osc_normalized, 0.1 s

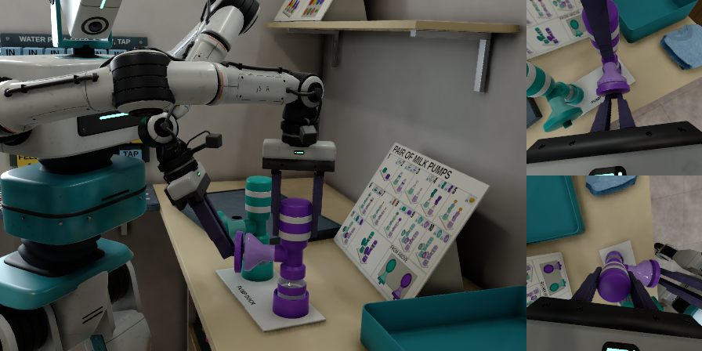R 485 87 174, 0 0 -100, -92 -39 0, 60. L 369 36 129, 46 20 -87, 40 -92 0, 15. Base. Camera 854 -841 529, -41 88 -25, 90 43 3

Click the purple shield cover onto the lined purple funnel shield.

[-0.014, -0.006, -0.003, -0.009, 0.022, 0.001, 0.27, 0.034, 0.019, -0.002, 0.000, 0.000, 0.000, 0.89, 0.000, 0.000, 0.000]
